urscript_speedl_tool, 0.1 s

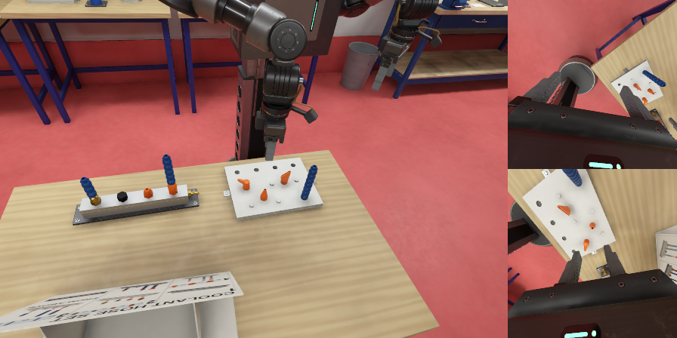R 81 500 556, 0 100 1, -1 1 -100, 42. L 430 391 791, 0 100 0, -60 0 -80, 110. Base. Camera 729, 6 72 69, 100 -8 0

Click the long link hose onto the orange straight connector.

speedl(in_tool([0.229, -0.015, 0.027, 0.00, 0.00, 0.00]), a=5) # right
rq_move(158) # right
speedl(in_tool([0.000, 0.000, 0.000, 0.00, 0.00, 0.00]), a=5) # left
rq_move(0) # left
set_base([0.000, 0.000, 0.00])
